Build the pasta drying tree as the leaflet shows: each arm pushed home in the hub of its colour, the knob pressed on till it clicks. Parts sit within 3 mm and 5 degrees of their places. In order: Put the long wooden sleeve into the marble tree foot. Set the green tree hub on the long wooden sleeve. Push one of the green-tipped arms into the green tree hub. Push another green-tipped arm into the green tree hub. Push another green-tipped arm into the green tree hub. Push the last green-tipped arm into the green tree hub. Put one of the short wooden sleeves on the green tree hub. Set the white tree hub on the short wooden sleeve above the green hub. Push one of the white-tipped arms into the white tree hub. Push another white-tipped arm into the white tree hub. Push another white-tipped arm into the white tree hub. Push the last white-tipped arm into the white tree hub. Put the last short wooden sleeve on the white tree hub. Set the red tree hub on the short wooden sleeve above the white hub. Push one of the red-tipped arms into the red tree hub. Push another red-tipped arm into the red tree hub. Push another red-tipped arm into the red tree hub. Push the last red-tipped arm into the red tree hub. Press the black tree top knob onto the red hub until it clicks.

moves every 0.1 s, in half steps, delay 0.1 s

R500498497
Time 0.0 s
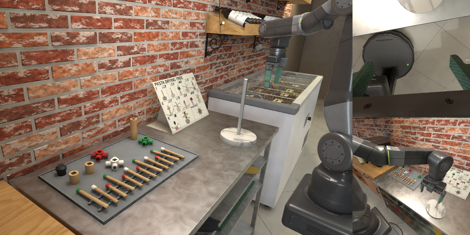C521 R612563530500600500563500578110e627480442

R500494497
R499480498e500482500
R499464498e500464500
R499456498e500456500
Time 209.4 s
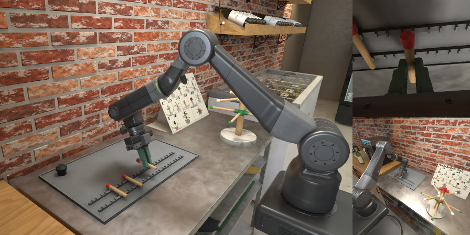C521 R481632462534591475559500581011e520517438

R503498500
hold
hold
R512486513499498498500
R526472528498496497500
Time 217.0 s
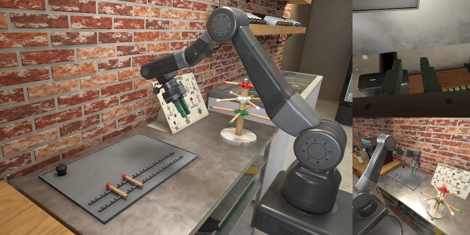C521 R516595501552583480549490587026e542502454

R423552408497500507500
R424552409499500508500
R424554409499502508500
R424554409500504510500
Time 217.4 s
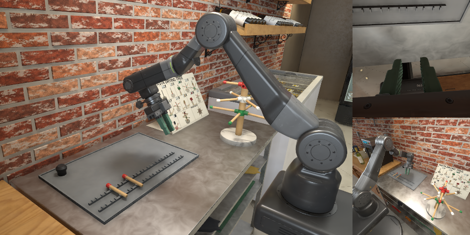C521 R497608478548585479549494587026e530507444

R424554409500504510500
R424554409501504512500
R427556412501506512500
R432554421501508512500
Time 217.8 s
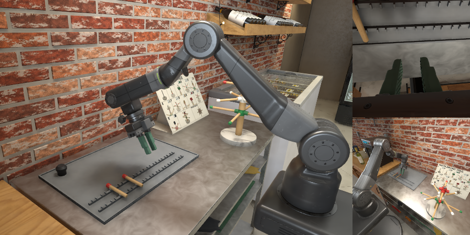C521 R480621459542588478552497585026e521514434

R445548434500510510500
R458540449499510508500
R474528467499508506500
R485518483501506504500
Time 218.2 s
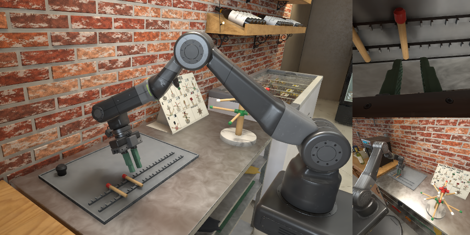C521 R471629448536590476557499582026e516519430

R495508494
hold
hold
hold
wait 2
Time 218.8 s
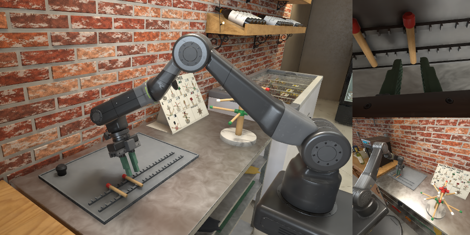C521 R470631446534591475559500581026e515520429

R504498502
R504498505
hold
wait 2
R504520499
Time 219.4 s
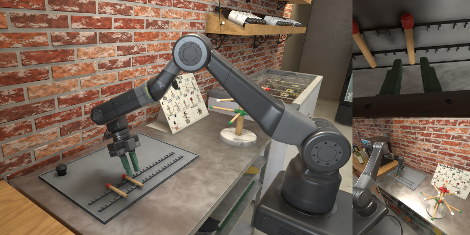C521 R470631447534591475559500581026e515520429

R506540501
R504546502
R501538502
R503524500
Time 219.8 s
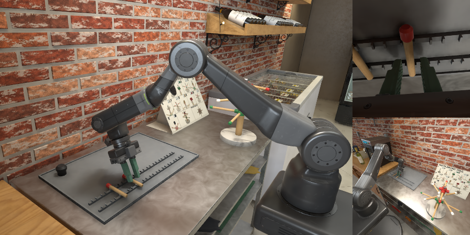C521 R470639447535591475559500581026e513524430

hold
hold
R502498499500500500474
hold
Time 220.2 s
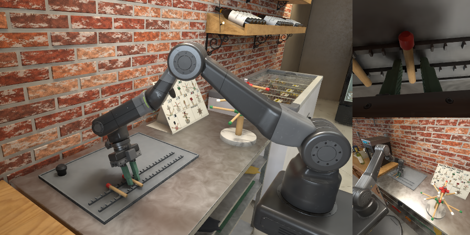C521 R470641447534591475559500581026e512526430

hold
hold
hold
hold
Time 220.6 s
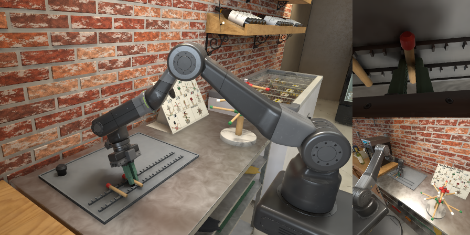C521 R470641447534591475559500581011e512526430

R503496500
R503484500
R503470500
R503460500
R501458502
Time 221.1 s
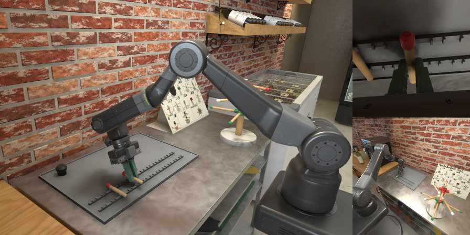C521 R470637447534591475559500581011e513524430

R503466500
R503478500
R503488500
hold
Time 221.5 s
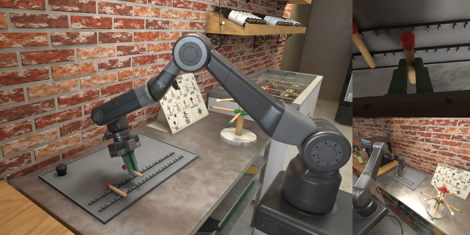C521 R470631447534591475559500581011e516520429

hold
hold
R511490509498492504500
R524478520496484505500
R546464536494474509500
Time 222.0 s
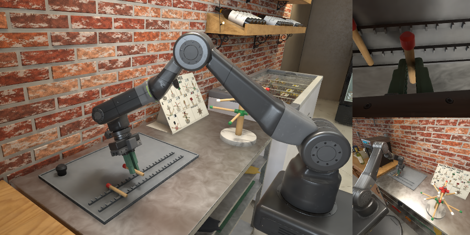C521 R471630448534591476555501583011e516519429

R562454551494468509500
R579448564494464509500
R587450573493462507500
R591450575493462507500
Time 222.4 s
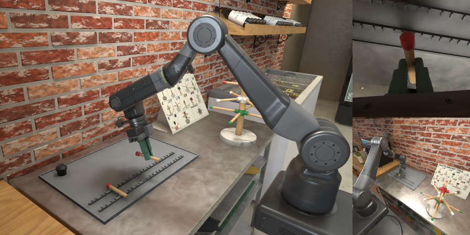C521 R485620460533592480534509594011e525508433

R591452575494464509500
R592452576497466510500
R592452576499466508500
R592454576499466508500
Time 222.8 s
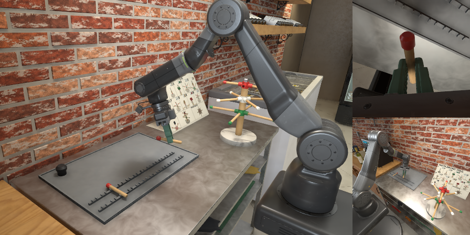C521 R507609478531594485504514599011e543494441

R591454575500466507500
R590454576503466508500
R591454577503466508500
R591454577506466508500
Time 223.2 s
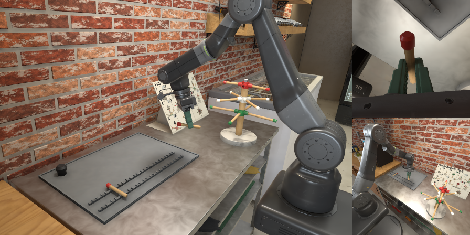C521 R524601493528596492481514597011e554487443

R591454577507466507500
R592452576511466505500
R591452577511466502500
R590452576513464501500
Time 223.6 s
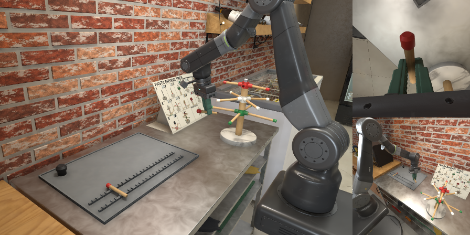C521 R543591509524597504457507590011e568481444

R591452577514464499500
R592452576515464497500
R591454577515462494500
R584456575516464491500
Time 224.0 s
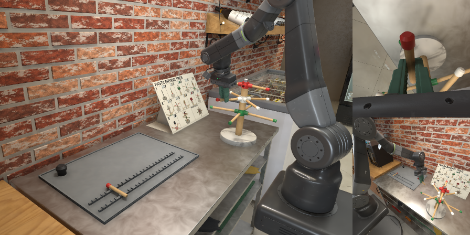C521 R565580528521595521431500572011e582476444

R577460568516466491500
R561468557513470491500
R547476545510476490500
R530484530507482493500
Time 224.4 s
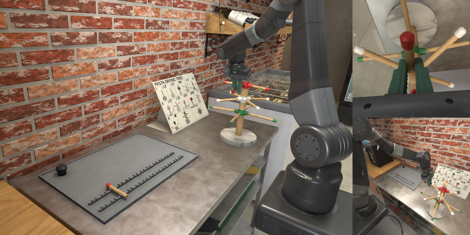C521 R578574540521592532418499557011e587475444

R516490518504488495500
R507494507
hold
hold
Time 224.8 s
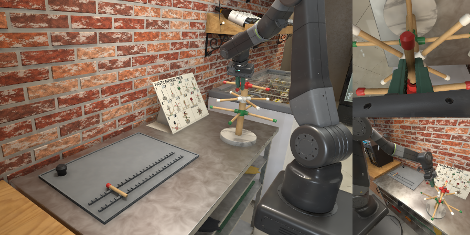C521 R581572544522591536414500551011e589475445

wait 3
R498498494
R497498492
hold
hold
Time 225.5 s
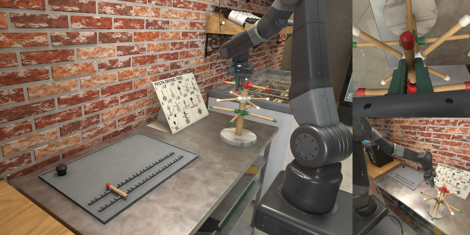C521 R581572543522591536414500551011e589475444

hold
R505500504
R507500510
R508500511
R508498511
